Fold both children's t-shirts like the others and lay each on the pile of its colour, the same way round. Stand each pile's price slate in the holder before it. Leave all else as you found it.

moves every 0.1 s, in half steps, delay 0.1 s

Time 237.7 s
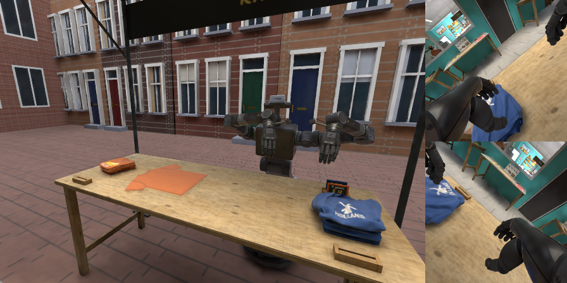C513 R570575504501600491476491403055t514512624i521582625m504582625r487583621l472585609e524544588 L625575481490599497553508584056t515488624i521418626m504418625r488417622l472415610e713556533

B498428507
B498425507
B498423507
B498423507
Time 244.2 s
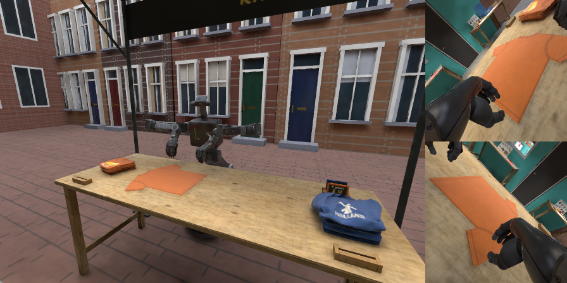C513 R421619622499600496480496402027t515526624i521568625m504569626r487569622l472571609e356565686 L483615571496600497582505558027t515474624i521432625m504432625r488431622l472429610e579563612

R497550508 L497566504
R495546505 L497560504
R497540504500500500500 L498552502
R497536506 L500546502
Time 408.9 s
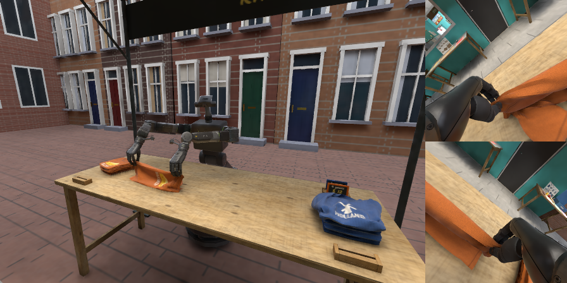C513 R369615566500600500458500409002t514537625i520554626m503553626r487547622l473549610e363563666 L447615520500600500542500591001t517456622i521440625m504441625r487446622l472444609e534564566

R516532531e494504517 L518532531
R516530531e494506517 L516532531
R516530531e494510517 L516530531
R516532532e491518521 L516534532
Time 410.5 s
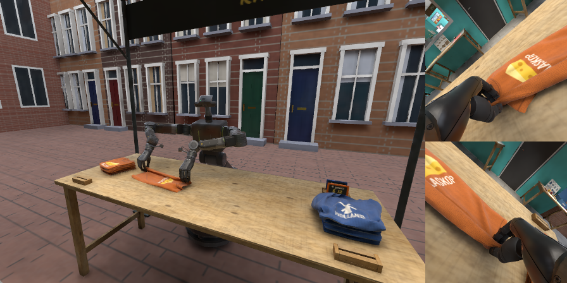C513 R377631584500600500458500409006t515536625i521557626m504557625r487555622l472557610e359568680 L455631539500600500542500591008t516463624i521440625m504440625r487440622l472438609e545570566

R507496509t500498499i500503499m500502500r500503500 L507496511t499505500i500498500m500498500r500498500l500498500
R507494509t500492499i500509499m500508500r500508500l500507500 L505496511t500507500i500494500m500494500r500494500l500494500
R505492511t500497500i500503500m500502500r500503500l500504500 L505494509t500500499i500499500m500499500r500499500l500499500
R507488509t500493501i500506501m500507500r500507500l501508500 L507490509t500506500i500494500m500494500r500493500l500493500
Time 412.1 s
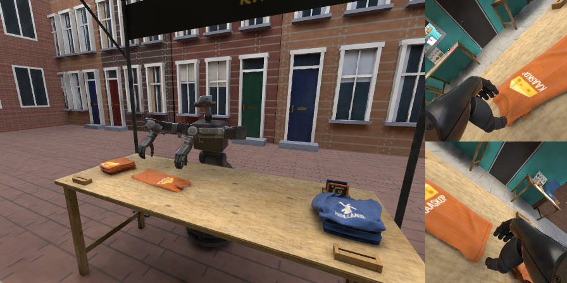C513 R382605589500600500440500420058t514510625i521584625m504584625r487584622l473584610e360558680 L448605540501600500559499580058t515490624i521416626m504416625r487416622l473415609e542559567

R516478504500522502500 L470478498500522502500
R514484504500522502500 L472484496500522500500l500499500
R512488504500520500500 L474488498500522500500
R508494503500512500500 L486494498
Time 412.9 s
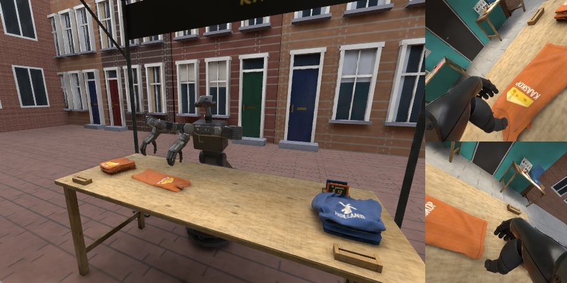C513 R384602590500600500427500431060t514509624i521584625m504584625r487584622l473586610e362555676 L441601539500600500573500568060t515491624i521416626m504416625r487415622l472413609e538560567

R501502492500504500500t501498500i500502500m500502500r500502500l500502500 L500504498500504500500t500502500i500498500m500498500r500498500l500498500e498502500
R503508480500510500500t501497500i500503500m500503500r500503500l500503499 L497510495500512500500t500503500i500497500m500497500r500497500e496504499
R504514472500512500500t500496500i500504500m500504500r500504500l500504499 L495514493500516500500t500504500i500496500m500496500r500496500l500497499
R504518468500514500500 L495516493500520500500
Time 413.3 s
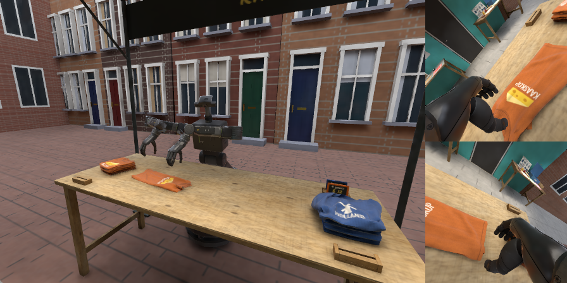C513 R384603587500600500424500434064t515507625i521586625m504586625r487587622l473588609e363555671 L440603539500600500577500564064t515493624i521414626m504414625r487413622l472411609e537560567

R502520468500516500500t500495500i500504500m500504500r500505500l499505498 L493520493500522500500t500505500i500495500m501495500r500496500l500496499
R502522468500518500500t500497500r500503500 L493522493500524500500t500503500i500497500m501497500
R504524468500518500500t500494500i500506500m500506500r500506500l500505498e519500454 L493526493500526502500t500506500i500494500m500494500r500494500l499493497
R504528468500520500500t500497500i500503500m500503500r500503500l500505498 L495528493500528502500t500503500i500497500m500497500r500497500
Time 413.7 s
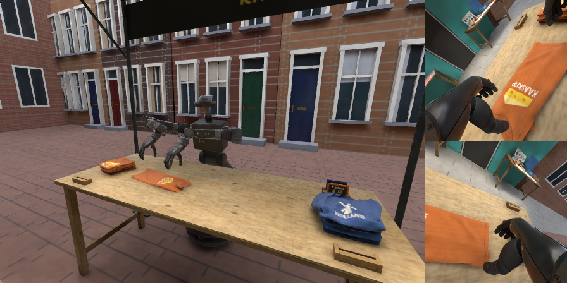C513 R385609579500600500417501445074t515502625i521591626m504591625r487592622l473590609e366555662 L438608537501600500587500549074t515498625i521409626m504409625r487408622l473409608e536565566

R504530468500520502500t500493500i500506500m500507500r500507500l500507497 L495530493500528502500t500507500i500494500m500493500r500494499l499493497
R504532472500520502500t500497500i500503500m500503500r500503500 L495532495500528500500t500503500i500497500m500497500r500497499l499494498
R501532476500520500500t500493500i500507500m500507500r500507499l499507497 L496534497500528500500t500507500i500493500m500493500r500493500l500493497
R501532478500520500500t500497500i500503500m500503500r500503499 L498534500500528500500t500503500i500497500m500497500r500496500l500495498
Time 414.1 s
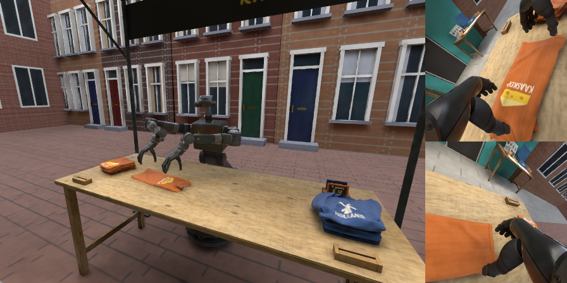C513 R385615573500600501409500458087t515496625i521598626m504597625r487598622l473596607e370558653 L437615535500600500595500530087t515504625i521402626m504403626r487402621l472403606e534571566

R502534482500518500500t500494499i500506499m500506500r500506500l499507496 L498532500500526500500t500506499i500495499m500494500r500494500l500495497
R504534486498516500500t500497499i500503499 L500534500500524500500t500503499
R503534490498514500500t500496499i500504499m500504500r500504500l500504498 L502534500500518502500t500504499i500496499m500496500r500496500l500496498
R501532492500510502500e513512478 L502534502500514502500
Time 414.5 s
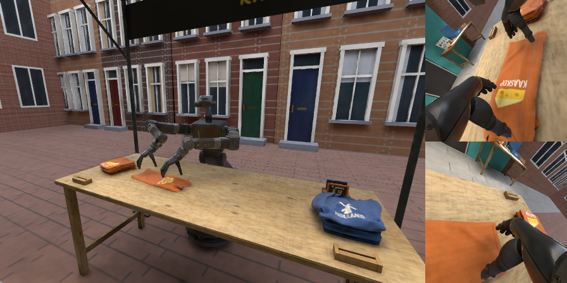C513 R385622570501600500405501468096t515491624i521603625m504603625r487604622l473600605e373562648 L436622535500600500599500515096t515509624i521397625m504397626r487396622l473401605e533578566

R501532494500506502500i500502500m500502500r500502500 L502532502500510500500t500502500i500498500m500498500r500498500l499496498
R501530496500506500500 L502530502500508500500
R502528498500506500500t500499500i500501500m500502500r501502500l500501499 L502528502500508500500t500501500i500499500m500498500r501499500l500498499
R502522500500504500500 L502522502500508500500e492510501
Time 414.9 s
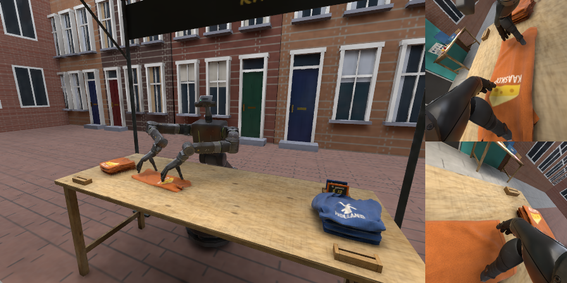C513 R385629569500600501404500473096t515489623i521604625m504605625r487606622l472604603e374564645 L437629535500600500600500508096t515512623i521396625m504395626r487394622l472397603e532582566

R502512500 L502512502
hold
hold
hold
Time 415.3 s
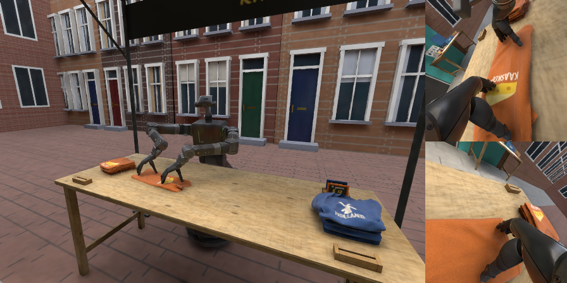C513 R385632568500600501404500474096t515488623i521606624m504606625r488607622l473601604e375565644 L437631535500600500600500505096t515512623i521394624m504394626r488393621l472395602e532582566

hold
hold
R500498502 L500498502
hold
L500498502
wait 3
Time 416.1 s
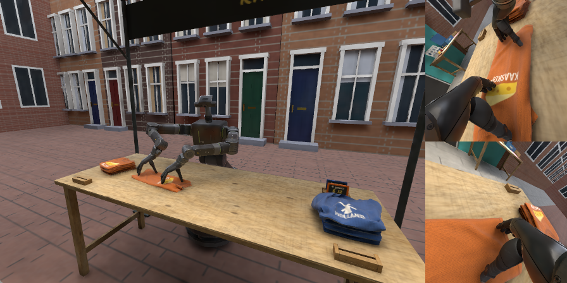C513 R385632568500600501404500474096t515488623i521606624m504606625r488607622l473601604e375566644 L436632535500600500600500505096t515512623i521394624m504394626r488394621l472395602e531582566

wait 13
Rt500502501i500497501m500497500r500497500l499501499 Lt500498501i500502501m500503500r500503500l500502501
R502500502 L502500502
R502502502l499502499 L502502502
R502504502 L502504500
R500504502 L502504500
R500504502 L502504502
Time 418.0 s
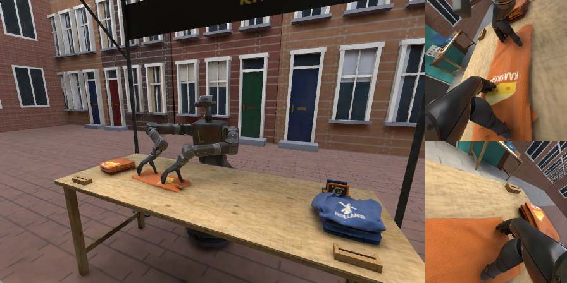C513 R385633569500600501404500474096t515490624i521603625m504603625r488604622l472601604e374566644 L436633535500600500600500505096t515510624i521397625m504397626r488397622l472397603e531583566

R500504502 L502504502
R502504502 L502504502
R502504500 L502504502
R502504500
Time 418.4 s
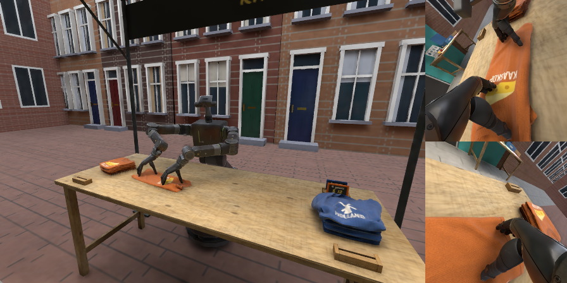C513 R385634569500600500404500474096t515490624i521603625m504603625r488604622l472601604e374567644 L436634535500600500600500505096t515510624i521397625m504396626r488397622l472397603e531583566

R502504500 L502502502
R502504502
Rm501500500 L502504500
Lm500501499
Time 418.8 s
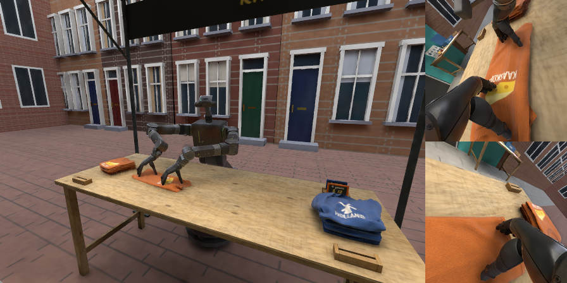C513 R385634569500600500404500474096t515490624i521603625m504604625r488604622l472601604e375567644 L436634535499600500600501505096t515510624i521397625m504396625r488397622l472397603e531584566

Rt501501500 Lt500499500
Li499499500
hold
Ri499500500 Lm500501501
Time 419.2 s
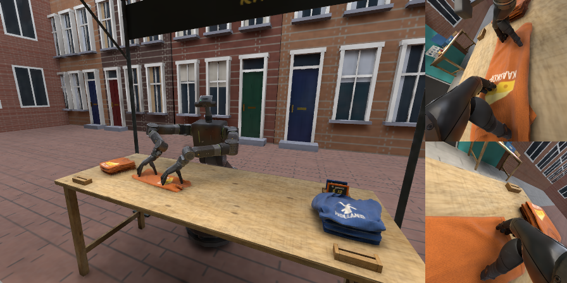C513 R385634569499600500403500474096t515490623i521603625m504604625r488604622l472601604e375567644 L436634535499600500600501505096t515510623i521396625m504396624r488396622l472397603e531584566

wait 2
Lt501499501i500501500
R500504500 L501502504500498498500
R498504498500496498500 L503504506500494498500
R495504493500490498500 L505504511500490498500
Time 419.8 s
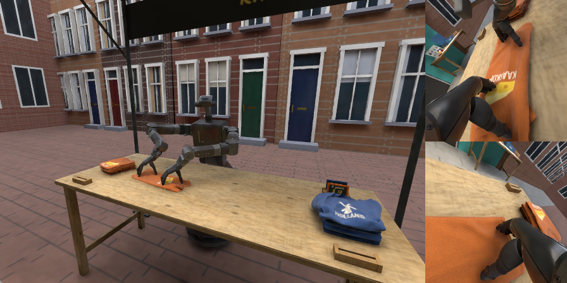C513 R385634568499600500404500472096t515490623i520603625m504603625r488604622l472601604e375567644 L436634536499600500600501508096t515509624i521396625m504396625r488396621l472397603e532584566

R491504491500488498500t500501500i501500500m501500501 L506504513500488500500m501502501
R490504488500484498500t500503500 L508504517500486498500
R490504486500482498500t501504500 L509504519500482498500i501501501
R490504484500480498500 L509504521500480498500
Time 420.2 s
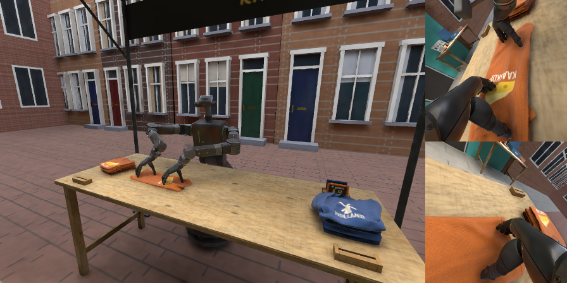C513 R383634566499600500407500463096t515492623i521603625m504603625r488604622l472601604e374567645 L437634538499600500599501517096t515509624i521396625m504395625r488396621l472397603e535582566

R490504484500480498500 L509504523500480498500
R490504484500480498500t500503501 L509504523500482498500t501500500m500503501
R490504482500480498500t500502501i500499500 L507504523500482498500
R492506483500480498500 L507506523502480498500m500504501
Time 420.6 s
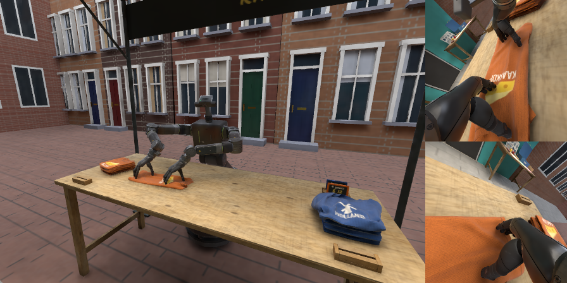C513 R380634562499600500414499449094t516494624i521603625m504603625r488604622l472601604e373568646 L439634543499600499595501532096t515509624i521396625m504396626r488396621l472397603e539580566

R494506483500480498500 L507504523502480498500t501500499i500502500
R494504485500482498500 L507504523500482498500
R494504485500482498500t499501500 L505506523500482498500
R496504487500484498500 L503506519502484498500
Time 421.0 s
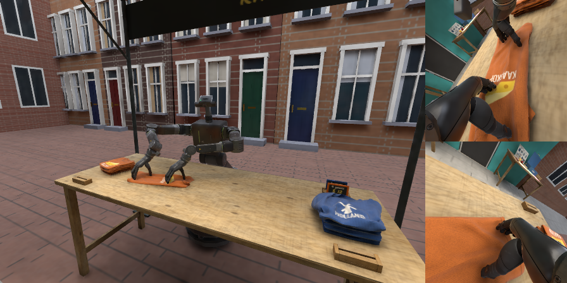C513 R379634558499600500421499439094t516494624i521603625m504603625r488604622l472601604e373569646 L439634547499600499590502544096t515509623i521398625m504396626r488396621l472397603e540579566

R495504489500486498500 L502504516502488498500t500499500
R497504494i500498500 L502504512500492498500t501497501
R500504498500496498500i500497501 Lt501496501i500502501m501503500
R502504500i500497501 Lt501497501i499503501
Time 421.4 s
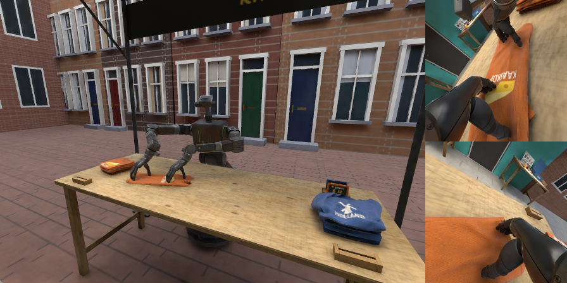C513 R379634557499600500424499435093t515494624i521601625m504603626r488604622l472601604e372569647 L439634548499600499588502548095t515507623i521398625m504397625r488396621l472397603e540579566

Ri500496501 Li499505501m501503500
Rt500501500i500496501
Ri500496501m500501500 L502504502502500498500i500505501
Ri500496501
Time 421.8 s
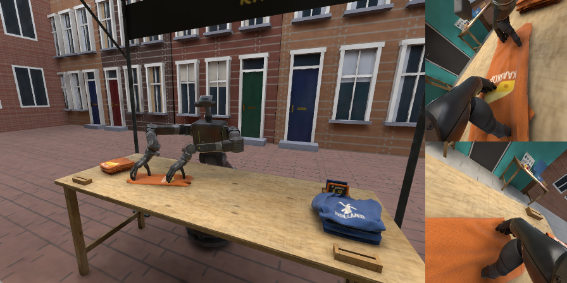C513 R379634557499600500424499435092t515494624i521599626m504603625r488604622l472601604e372569647 L439634548499600499588501548092t515506624i521401626m504398625r488396621l472397603e540579566

Ri500496501 Li500505501
Ri500496501 Li500505501
Ri500496501m501501500 Li500506501m500501500
hold
Ri500496501 Li500506501
Li500506502m499500501
Li500506502m499499501
Li500507502
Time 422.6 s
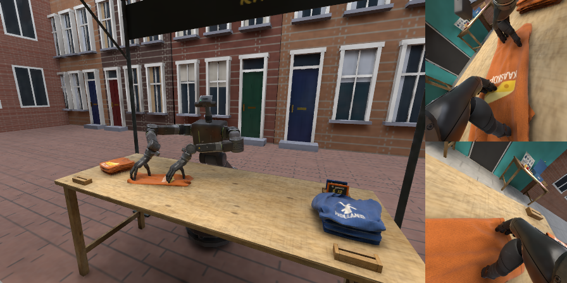C513 R379634557499600500424499435091t515494624i521597627m504603625r488604622l472601604e372569647 L439634549499600499588501548090t516506624i521404627m504398625r488396621l472397603e540579566

Li500506501m500499500
Ri500497500m500501500 Lt500499500i500504500m500498500
Ri500498500 Li500502500
Li501501500
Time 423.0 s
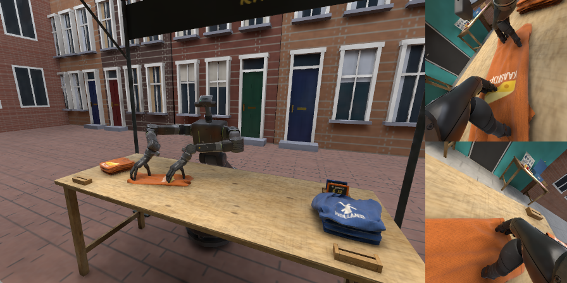C513 R379634557499600500424499435091t515494624i521597626m504604625r488604622l472601604e372569647 L439634549499600499588502548090t515506624i521404627m504398626r488396621l472397603e540579566

Rt501501500 Li501501500
Ri500497501 Lm499497499
Rm500501500
Ri500496501
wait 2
Lm500498500
Rt499500500 Li500503501
Ri500497500
hold
Rm499501500
Ri500496501
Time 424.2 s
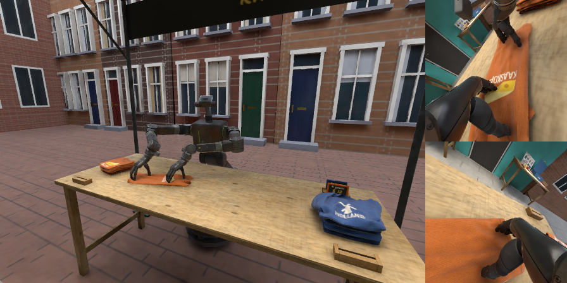C513 R379634557499600500424499435091t516495624i521597626m504604625r488604622l472601604e372569647 L439634549499600499588501548091t515506624i521404627m504396625r488396621l472397603e540579566

Ri500495501 Lm499498501
R500504500500498498500 L501506504500498498500i500502500
R501504496500494498500 L503506508500494498500i501501500
R499504492502490498500i500495501m500501500 L502506512501490496500
R498506488502486498500i500497501m501501500 L501504518503486496500m500499500
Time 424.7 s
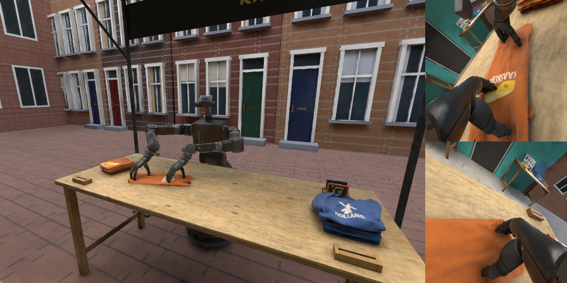C513 R378634556500600500426499432089t515494624i520594627m503603625r488604622l472601604e372569647 L439634550499600499586501551092t515506624i521403626m503395626r488396621l472397603e540579566

R498506484500482498500 L499506522502482498500
R498506484500480498500 L499506524500480498500t501500500m501501500
R499506482502478498500i501499500 L498506526500480498500m501502500
R501506482502478498500i501500500 L498504528502480498500i500503501
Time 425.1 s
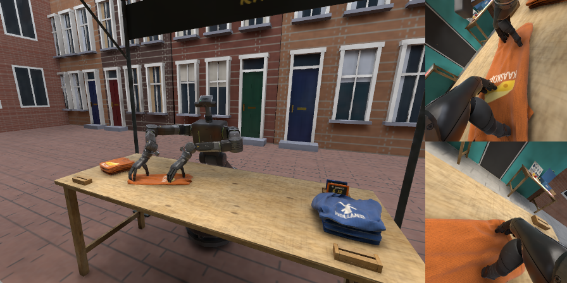C513 R378634551500600500437499422088t515494624i520593627m504603625r488604622l472601604e373570646 L439634554499600499577502564092t515505624i521402626m504395625r488396621l472397603e538579566

R503506480502478498500i501501500 L498506526502480498500m500503500
R503504480500480498500i501501500 L498506526502480498500
R503504480500480500500i501501500 L496506528500480498500m500503500
R504504482500478500500i501501500m500502501 L496506528501480496500
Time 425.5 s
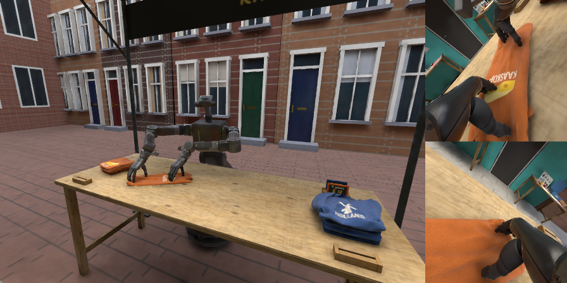C513 R378634547499600499449499414090t515494624i521595627m504603625r488604622l472601604e373572645 L438634559499600498567502574091t515505624i521403627m504396625r488396621l472397603e534580566

R506504483502478498500t501501501i501501500 L494506527503480496500i500502500m500503500
R505504480502478498500i501501499 L494504525502480498500t502500500
R507506481502480498500t501501500i501501500m501500500 L492506527502480498500i500501500
R509506481500480500500 L492506525502480498500
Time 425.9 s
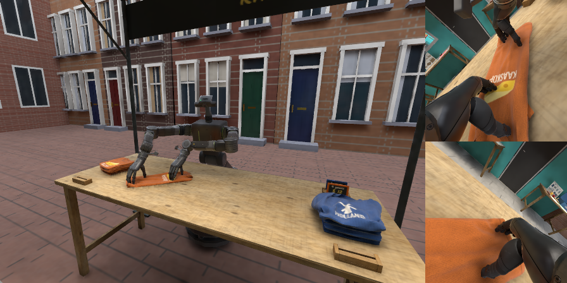C513 R378634543500600499462499408091t516495624i521597627m504604626r488604622l472601604e375573643 L436634563500600499556501583091t516505624i521402626m504397625r488396621l472397603e529580566

R508504483500478500500 L490504525502480498500
R508504483502478498500t499500500 L490504525502480498500i500502501m501502501
R510504483502478498500i500501499 L488506525500480498500i501503501
R512506484500480498500m500499499 L488506525500480498500
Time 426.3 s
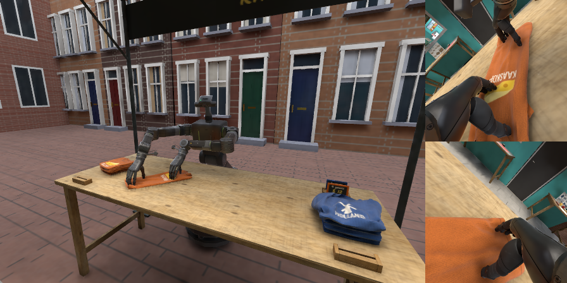C513 R380634539500600499476499403092t516494624i521597626m504604626r488604622l472601604e376575641 L434634567500600498544502590091t516505624i521402627m504396625r488396621l472397603e522581568

R512506484500480500500i500502499 L488504525502480498500i501503500
R512504484502478500500 L488504525502480498500t501500500i500502500
R514504484502478500500i500499500 L489506523502480498500t499500500i500501500
R514504484500478498500i500498501m500500501 L487504522502480498500t499500500
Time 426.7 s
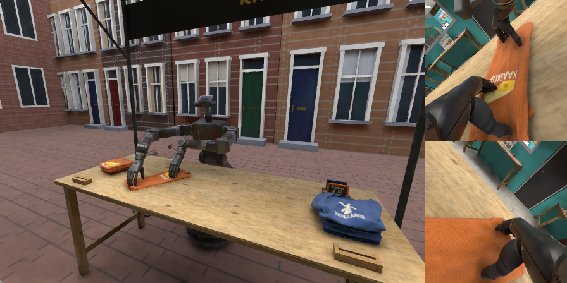C513 R382634536500600499490499401092t515493623i521598626m504603624r488604622l472601604e379577638 L431634571501600498530501595091t515505624i521402626m504396625r488396621l472397603e515582570

R514504486500480498500i500498501 L487504522502480500500
R512504488502482500500i500498501 L487504520502482500500t501500500i500503501
R513506492502484500500i500499500 L490504515502486498500
R511506493502488500500 L492504513502488498500
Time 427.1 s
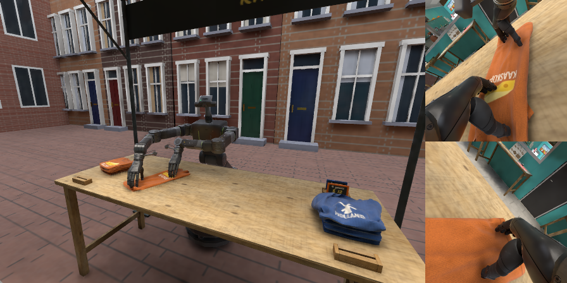C513 R383634533500600499501499400091t515493624i521596627m504603625r488604622l472601604e382579635 L429634574501600498520501598091t515505624i521402626m504397625r488396621l472397603e508583573

R510506497502492500500m501500500 L495506509
hold
L501504504502500500500
Li501502500
hold
